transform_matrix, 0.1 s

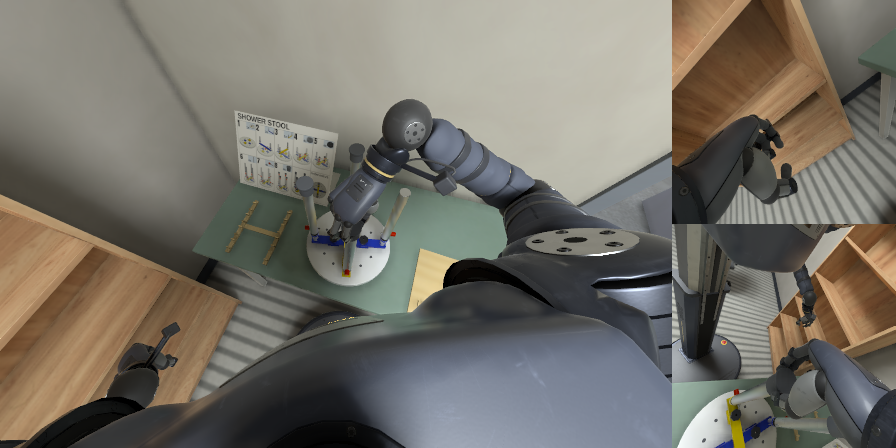R 299 -129 394, 0 0 -100, -34 94 0, 27, tips 14 26 124, 23 67 125, 5 70 125, -10 42 56, -22 42 51. L 240 416 133, 0 0 -100, -64 -77 0, 14, tips 17 -27 106, 17 -67 108, 6 -44 74, -10 -40 66, -21 -39 60. Base. Head -20 62. Camera 111 -22 821, 44 -16 -88, -34 -94 0
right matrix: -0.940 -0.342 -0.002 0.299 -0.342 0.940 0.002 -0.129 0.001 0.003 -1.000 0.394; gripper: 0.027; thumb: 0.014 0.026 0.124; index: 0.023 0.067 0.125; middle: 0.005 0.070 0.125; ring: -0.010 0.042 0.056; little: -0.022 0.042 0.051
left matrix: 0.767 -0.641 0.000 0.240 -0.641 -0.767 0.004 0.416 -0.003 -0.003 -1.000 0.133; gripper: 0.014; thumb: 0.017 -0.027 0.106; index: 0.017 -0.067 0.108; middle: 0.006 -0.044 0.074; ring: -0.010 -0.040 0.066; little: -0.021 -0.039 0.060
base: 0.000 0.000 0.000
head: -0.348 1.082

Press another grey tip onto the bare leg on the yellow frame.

right matrix: -0.940 -0.343 0.000 0.299 -0.343 0.940 0.003 -0.130 0.000 0.003 -1.000 0.392; gripper: 0.012; thumb: 0.018 0.065 0.107; index: 0.021 0.044 0.117; middle: 0.005 0.048 0.115; ring: -0.011 0.043 0.056; little: -0.021 0.041 0.052
left matrix: 0.767 -0.641 0.000 0.240 -0.641 -0.767 0.004 0.416 -0.002 -0.003 -1.000 0.133; thumb: 0.016 -0.027 0.106; index: 0.017 -0.068 0.108; little: -0.021 -0.040 0.060
head: -0.345 1.081
